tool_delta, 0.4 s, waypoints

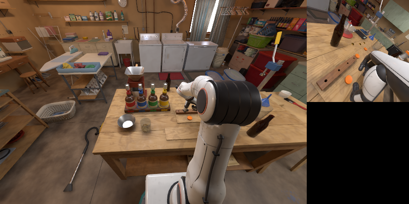R 315 625 600, 0 100 1, 94 0 34, 30, tips 22 31 156, 23 102 158, 9 62 105, -14 57 94, -30 55 85. Base. Camera 748, 0 66 75, 100 0 0

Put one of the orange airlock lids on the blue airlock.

R493520585500499506499t500500500i500500500m500500499r500500500l500500500
